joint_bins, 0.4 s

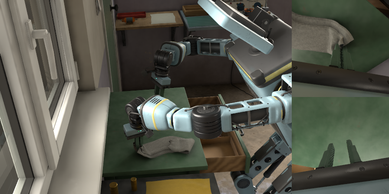R joints 100 56 -68 115 77 -92 37, 498 -263 213, 16 6 -98, 33 -94 0, 31. L joints 116 8 -97 57 96 -75 152, 624 26 154, 0 -14 -99, 97 24 -3, 4. Torso joints 372. Base. Camera 683 1229 1058, -7 -87 -49, -99 11 -6

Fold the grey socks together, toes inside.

128 128 128 128 128 128 128 72 129 129 128 132 127 128 129 2 128 128 128 128
